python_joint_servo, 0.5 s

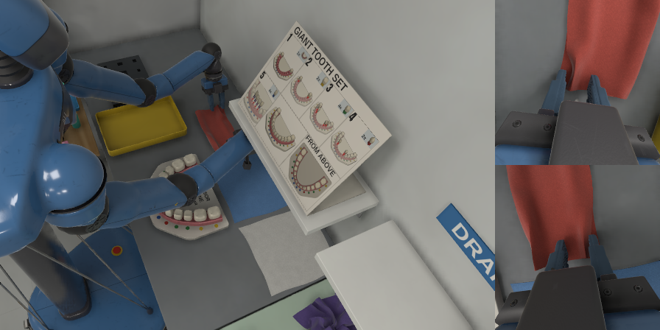R joints -27 41 49 27 -77 -67, 606 158 23, 1 50 -87, 100 1 2, 34. L joints 24 39 58 19 -103 -110, 611 370 26, 2 -34 -94, -100 -1 -2, 34. Torso joints 613. Base. Camera 163 -695 1252, 30 50 -81, 92 -38 10
right.servo_j([-0.465, 0.722, 0.863, 0.471, -1.348, -1.170])
right.gripper.move(0.034)
left.servo_j([0.412, 0.673, 1.014, 0.334, -1.800, -1.922])
left.gripper.move(0.034)
torso.move(0.613)
base.move(0.000, 0.000, 0.000)

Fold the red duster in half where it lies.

right.servo_j([-0.463, 0.724, 0.878, 0.461, -1.345, -1.174])
left.servo_j([0.411, 0.676, 1.028, 0.343, -1.794, -1.922])
